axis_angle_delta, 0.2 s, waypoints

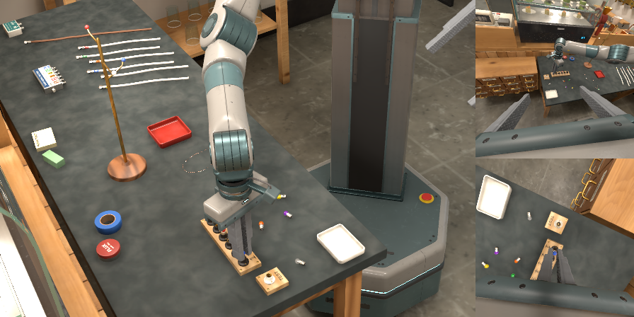R 786 -150 847, 1 0 -100, 87 -49 0, 10. L 624 216 1207, 28 -68 -68, -77 -58 26, 128. Camera 1711 185 1898, -73 -26 -64, -27 96 -8

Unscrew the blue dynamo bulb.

right position: 0.1 -0.1 0.0; rotation: -0.01 0.01 1.00 12.0; gripper: 0.7
left position: 0.1 0.0 0.0; rotation: 0.86 -0.51 -0.07 0.1
